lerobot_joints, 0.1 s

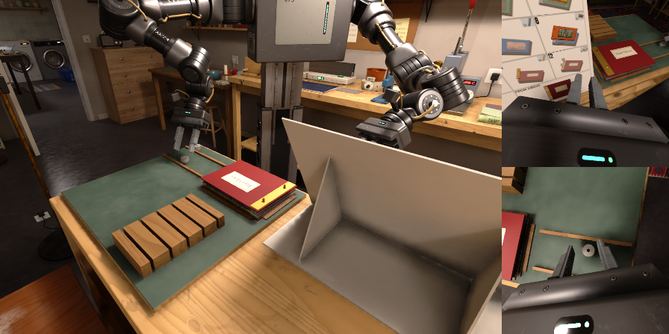R joints 88 62 -134 136 -65 -67 14, 368 -453 61, 49 -31 -82, -54 -84 -1, 43. L joints 56 5 -41 53 -60 -4 -162, 665 -68 136, 20 -86 -48, -98 -14 -15, 15. Torso joints 829. Base. Camera 1156 -391 413, -86 17 -48, 19 98 0
{"right_j1.pos": 87.7, "right_j2.pos": 62.4, "right_j3.pos": -133.8, "right_j4.pos": 136.1, "right_j5.pos": -64.5, "right_j6.pos": -66.8, "right_j7.pos": 14.4, "right_grip.pos": 39, "left_j1.pos": 55.9, "left_j2.pos": 5.1, "left_j3.pos": -40.9, "left_j4.pos": 53.2, "left_j5.pos": -59.6, "left_j6.pos": -3.7, "left_j7.pos": -161.5, "left_grip.pos": 13, "t1.pos": 828.9, "forward.pos": 0.0, "left.pos": 0.0, "turn_left.pos": 0.0}

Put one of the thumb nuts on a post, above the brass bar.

{"right_j1.pos": 87.6, "right_j2.pos": 62.5, "right_j3.pos": -133.7, "right_j4.pos": 136.1, "right_j5.pos": -64.4, "right_j6.pos": -66.8, "right_j7.pos": 14.2, "right_grip.pos": 39, "left_j1.pos": 55.9, "left_j2.pos": 5.1, "left_j3.pos": -40.9, "left_j4.pos": 53.2, "left_j5.pos": -59.6, "left_j6.pos": -3.7, "left_j7.pos": -161.5, "left_grip.pos": 13, "t1.pos": 828.8, "forward.pos": 0.0, "left.pos": 0.0, "turn_left.pos": 0.0}
